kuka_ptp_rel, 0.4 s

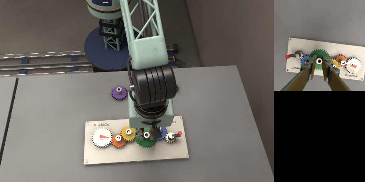R joints -25 57 64 0 59 10, 935 417 105, 0 0 -100, 26 -97 0, 21. Torso joints 151. Base. Camera 1215 437 900, -48 -10 -87, -21 98 1

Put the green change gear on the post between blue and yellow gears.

PTP_REL {A1 -0.03, A2 0.97, A3 0.76, A4 0.00, A5 -1.75, A6 0.03}
GRIP(0.1)
